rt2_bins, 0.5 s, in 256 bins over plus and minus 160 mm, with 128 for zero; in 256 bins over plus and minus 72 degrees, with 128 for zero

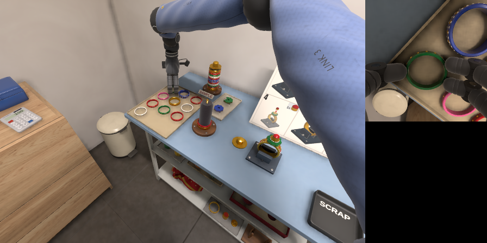R 860 287 13, -1 0 -100, -95 -33 1, 49, tips 0 -37 163, 15 33 161, -15 35 162. Camera 135 23 531, 68 20 -71, 28 -96 0

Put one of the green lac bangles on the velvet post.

0 116 117 164 128 128 133 202 128 130 125 128 126 126 128 127 127
